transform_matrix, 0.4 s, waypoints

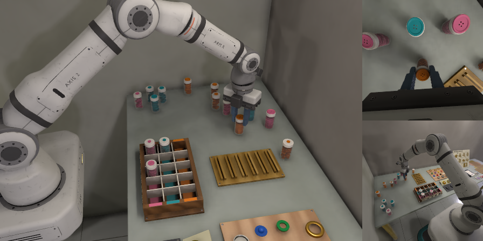R 691 152 50, 1 0 -100, 65 -76 0, 30. Base. Camera 347 -622 704, 14 78 -61, 97 -22 -5
matrix: 0.761 0.649 0.007 0.691 0.649 -0.761 -0.001 0.152 0.005 0.005 -1.000 0.050; gripper: 0.030
base: 0.000 0.000 0.000

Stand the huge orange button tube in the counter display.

matrix: 0.761 0.649 0.009 0.654 0.649 -0.761 0.000 0.116 0.007 0.006 -1.000 0.110; gripper: 0.025
